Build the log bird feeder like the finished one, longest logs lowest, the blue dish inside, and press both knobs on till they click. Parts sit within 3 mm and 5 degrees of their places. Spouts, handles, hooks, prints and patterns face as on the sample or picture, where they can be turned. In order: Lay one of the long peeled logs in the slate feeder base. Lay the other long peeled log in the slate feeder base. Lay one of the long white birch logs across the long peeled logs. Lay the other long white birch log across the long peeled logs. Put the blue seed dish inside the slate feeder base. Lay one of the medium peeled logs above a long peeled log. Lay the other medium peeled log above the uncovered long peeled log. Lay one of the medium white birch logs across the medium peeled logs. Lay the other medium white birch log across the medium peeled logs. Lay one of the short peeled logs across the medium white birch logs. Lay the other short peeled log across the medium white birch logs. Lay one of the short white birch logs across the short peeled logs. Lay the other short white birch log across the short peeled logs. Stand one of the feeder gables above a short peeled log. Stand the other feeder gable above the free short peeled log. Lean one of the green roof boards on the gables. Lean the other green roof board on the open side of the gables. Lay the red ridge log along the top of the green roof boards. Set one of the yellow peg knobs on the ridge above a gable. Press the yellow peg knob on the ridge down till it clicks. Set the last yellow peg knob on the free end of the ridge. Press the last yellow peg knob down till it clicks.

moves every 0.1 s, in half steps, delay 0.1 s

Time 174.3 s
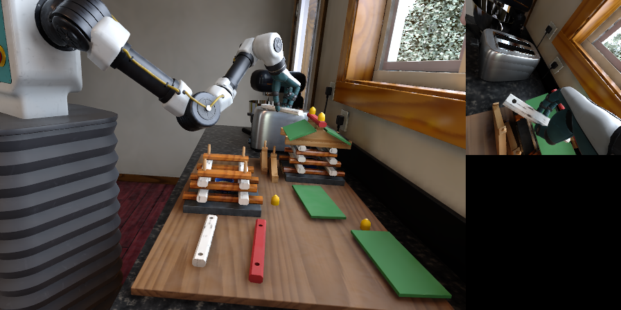C516 R546532517501600502577498564019t515529624i524562625m506563625r490542556l478542551e478531458

Rt504523492 B497532456
B497541446
B497548436
B497553428
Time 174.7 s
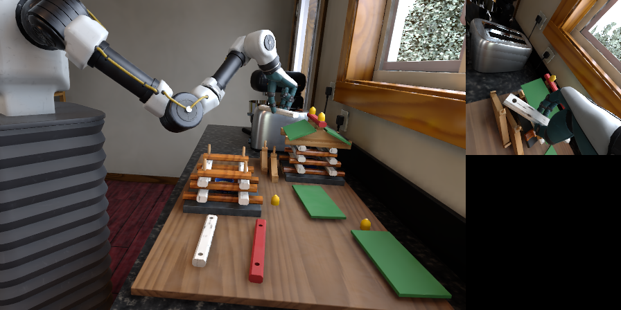C516 R539532501502600502585498553019t515529624i524562625m506563625r490542556l478542551e467531452

B498557422
B498560418
B498560418
B498558420
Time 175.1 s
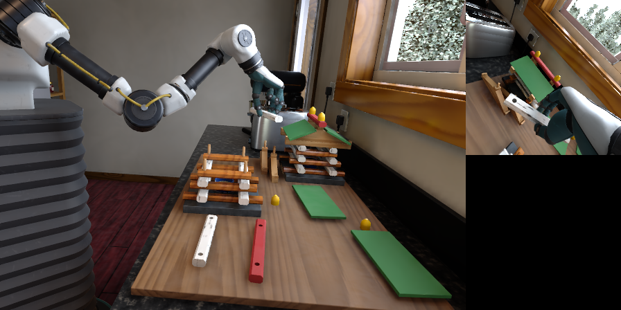C516 R526532476502600501594498533019t515529624i524562625m506563625r490542556l478542551e445531445

B498556423
B497551430
B497546438
B498538448
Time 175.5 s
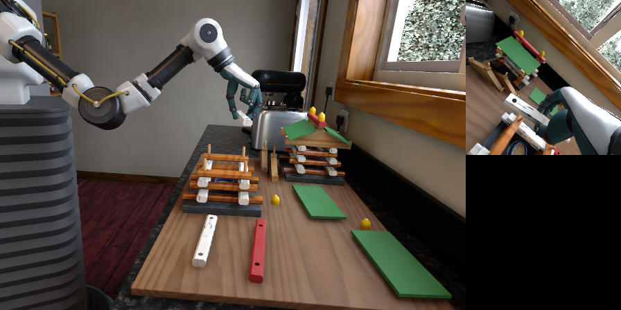C516 R508531456503600501599497512019t515529624i524562625m506563625r490542556l478542551e422531442

B498530459
B498520472
B499510486
hold
